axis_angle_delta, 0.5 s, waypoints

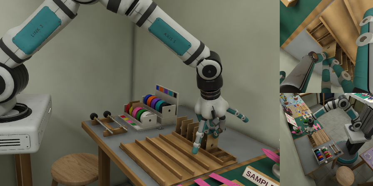R 711 -34 74, 26 19 -95, -34 94 9, 2, tips 0 -9 147, 110 -36 132, 6 6 150, -7 7 152, -113 -37 129. Base. Camera 300 -808 448, 19 94 -28, 98 -18 4

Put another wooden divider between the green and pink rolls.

position: -0.4 0.3 4.6; gripper: 0.0; thumb: 0.0 1.0 -0.6; index: -0.9 0.4 0.7; middle: -0.6 -0.7 -0.9; ring: 0.7 -0.7 -1.0; little: 1.0 0.3 0.8
base: 0.0 0.0 0.0
